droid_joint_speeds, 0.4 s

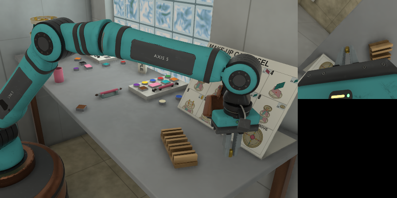R joints 81 38 59 0 82 -122, 203 -948 61, 0 0 -100, -65 76 0, 14. Base. Camera -443 -1094 516, 76 48 -43, 54 -84 0

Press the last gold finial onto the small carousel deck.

[-0.16, -0.46, 0.65, 0.00, -0.19, 0.16, 1.00, 0.000, 0.000, 0.000]
